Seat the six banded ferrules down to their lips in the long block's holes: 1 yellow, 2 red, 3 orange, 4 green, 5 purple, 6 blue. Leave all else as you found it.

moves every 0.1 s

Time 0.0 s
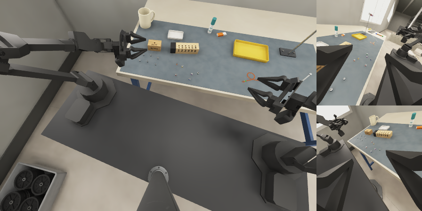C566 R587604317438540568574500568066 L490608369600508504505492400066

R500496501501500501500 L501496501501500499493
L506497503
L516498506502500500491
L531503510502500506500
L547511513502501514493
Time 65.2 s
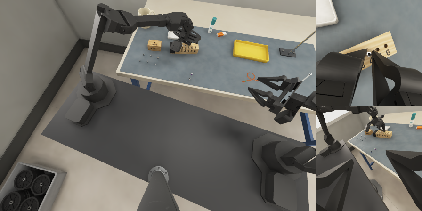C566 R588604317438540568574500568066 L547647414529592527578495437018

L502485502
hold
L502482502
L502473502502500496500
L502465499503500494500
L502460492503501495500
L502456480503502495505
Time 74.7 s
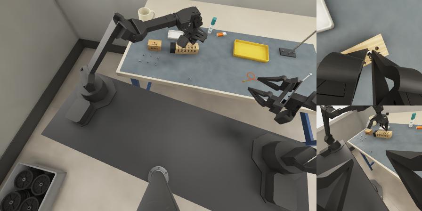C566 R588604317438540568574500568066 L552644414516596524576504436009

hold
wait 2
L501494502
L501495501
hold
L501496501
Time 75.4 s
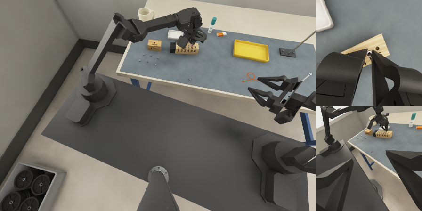C566 R588604317438540568574500568066 L552645414516596524576504436009

L501497501
L501498502
L501499501
L501499501
L500499501
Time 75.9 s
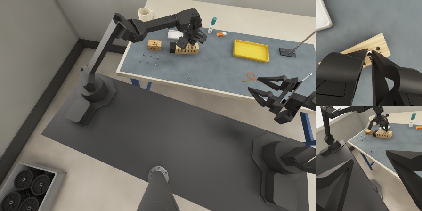C566 R588604317438540568574500568066 L552646414516596524576504436009

L500497502
hold
hold
hold
L500495502501500499510
L500495502501500499508
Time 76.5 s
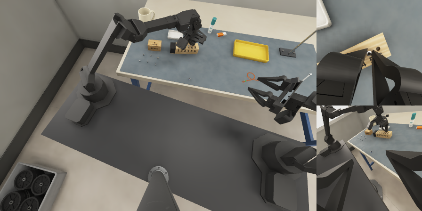C566 R588604317438540568574500568066 L552647414516596524576504435018

hold
L500495502
L500486502501499498500
L501470503502499495500
L502461499503500494500
L502456492
L501454478504503493505
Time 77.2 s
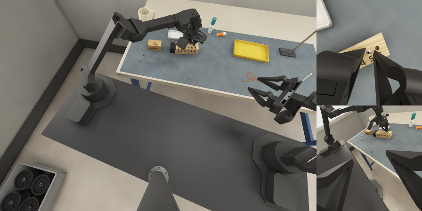C566 R588604317438540568574500568066 L551645413517595525576503436017

L499456459504506492500
L499462444505510491500
L499466435506513490500
L499469431506515490500
L499472429506516490500
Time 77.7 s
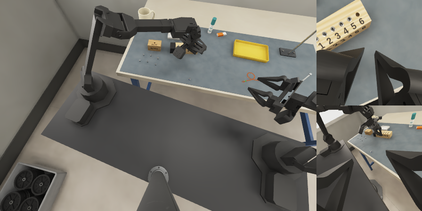C566 R588604317438540568574500568066 L550642392525594525567503426022

L498475429506516490500
L497477429506516490500
L496483433505514490500
L496492440504511491500
L496505454502508494500
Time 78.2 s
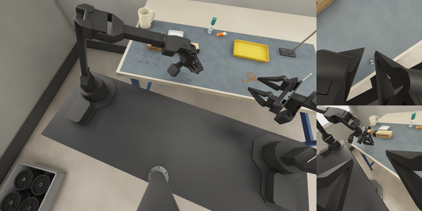C566 R588604317438540568574500568066 L548644366535590525553503415022

L496519472501505497500
L497521486501503499500
L498517495
L499513498
L500506499
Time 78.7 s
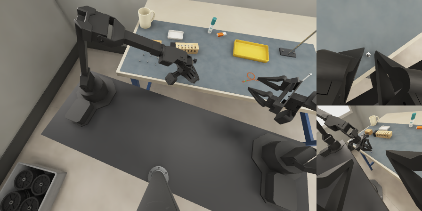C566 R588604317438540568574500568066 L546652361535590524550504413022

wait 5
L501498499
hold
hold
L501501498
L500504498
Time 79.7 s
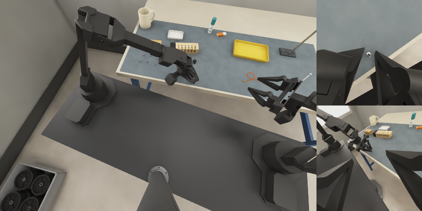C566 R588604317438540568574500568066 L546653361536590524550504413022

L500505498
L500505498
hold
hold
hold
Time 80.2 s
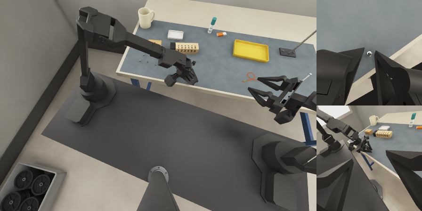C566 R588604317438540568574500568066 L546655361535590524550504413022

hold
L502498499500500499478
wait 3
L504488499500500497500
L508470500500500495500
L509458500500500494500
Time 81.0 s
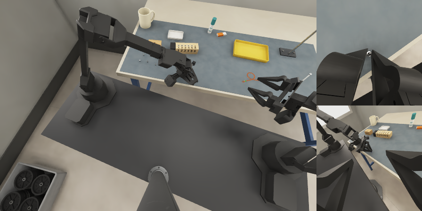C566 R588604317438540568574500568066 L545655361535590524550504413009

L509453500
L509453500501500493500
hold
hold
hold
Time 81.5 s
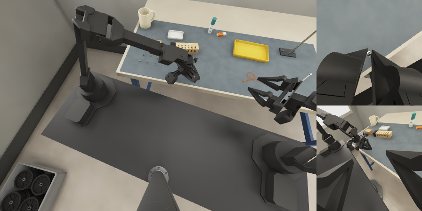C566 R588604317438540568574500568066 L546649361535590525550504414009

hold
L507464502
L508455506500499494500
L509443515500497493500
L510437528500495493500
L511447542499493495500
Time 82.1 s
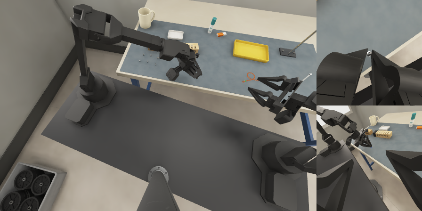C566 R588604317438540568574500568066 L547644363535590525551504414009

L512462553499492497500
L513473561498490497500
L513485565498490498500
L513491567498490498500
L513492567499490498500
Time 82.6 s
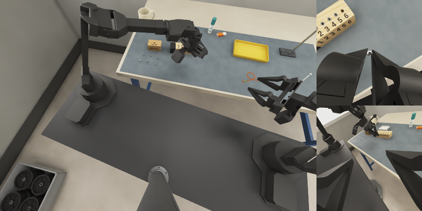C566 R588604317438540568574500568066 L552635385533590527561501421009

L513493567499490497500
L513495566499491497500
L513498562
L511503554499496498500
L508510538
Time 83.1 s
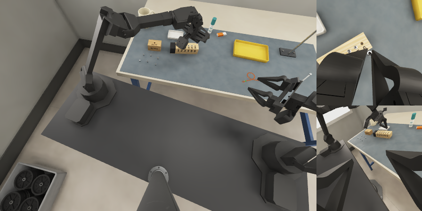C566 R588604317438540568574500568066 L556636409532590529569499427009

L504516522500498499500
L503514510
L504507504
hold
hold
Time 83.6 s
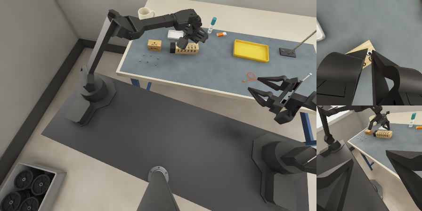C566 R588604317438540568574500568066 L557643414531591528570499428009

hold
L501496502
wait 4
L500497501500500499500
L498500501500500500500
L498501501
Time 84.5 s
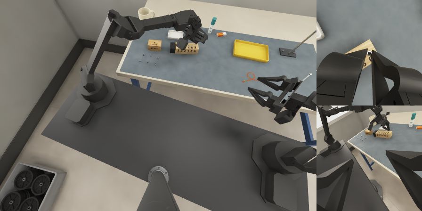C566 R588604317438540568574500568066 L557644414530591528570499428009

L499501501
L500499502
hold
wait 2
L500497502
L501498502
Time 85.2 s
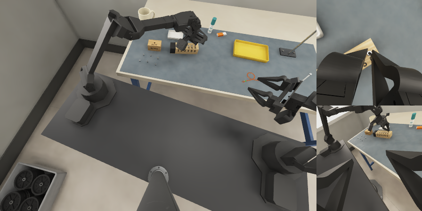C566 R588604317438540568574500568066 L557645414530591528570499428009

L501499502
L501500502
L500500502
L500500502
L500500502
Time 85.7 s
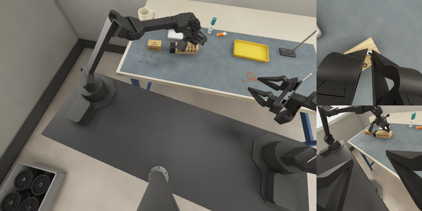C566 R588604317438540568574500568066 L557646414530591528569499428009

L500499502
hold
hold
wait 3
L499497502500499499510
L499497502500499499509
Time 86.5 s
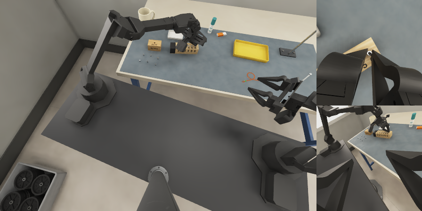C566 R588604317438540568574500568066 L557647414531591528569499428014

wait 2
L499489502501499498500
L500473503502499496500
L501459503503499494500
L502446504
L498433501503500493513
L490423495503500494500
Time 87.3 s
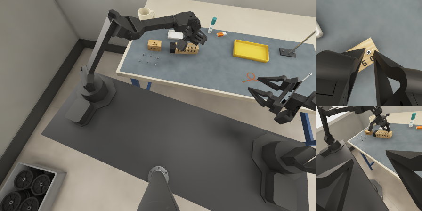C566 R588604317438540568574500568066 L556645414530591528570499428018

L478423488
L464429480
L455441475
L453450474
L459457478
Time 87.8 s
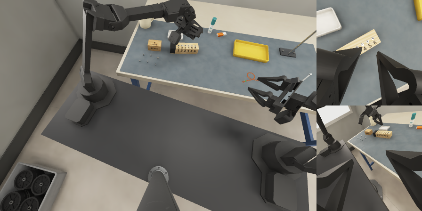C566 R588604317438540568574500568066 L543629407531591528570498428031

L468464483
L479470488
hold
hold
hold
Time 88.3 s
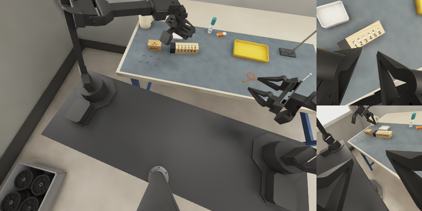C566 R588604317438540568574500568066 L535625403531591528570498428031

hold
hold
hold
hold
hold
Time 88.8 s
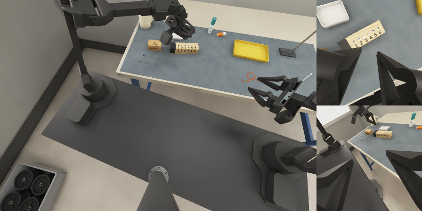C566 R588604317438540568574500568066 L535625403531591528570498428031

hold
hold
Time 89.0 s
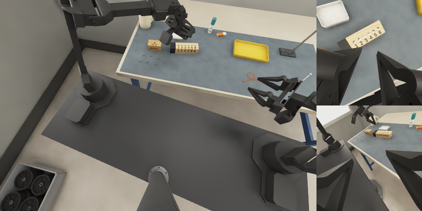C566 R588604317438540568574500568066 L535625403531591528570498428031

hold
hold
hold
hold
L500477499
done
